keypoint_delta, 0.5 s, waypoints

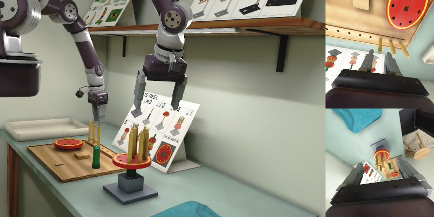R -7 122 802, -14 94 31, -92 -1 -39, 94. L -262 300 1373, 12 99 9, -61 0 79, 36. Base. Camera 1225, 1 17 99, 100 -7 0

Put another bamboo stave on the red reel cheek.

R500500500 L501548499 B500500500
